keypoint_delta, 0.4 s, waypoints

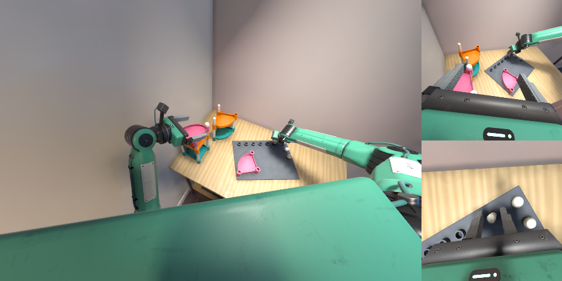R 448 784 539, 16 90 41, 94 -1 -34, 34. L -66 436 362, 70 44 57, 63 0 -78, 110. Base. Camera 1651, 0 83 56, 100 0 0

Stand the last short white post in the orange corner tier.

R499505499501500501501500501 L499500500501500499501500499 B500500500
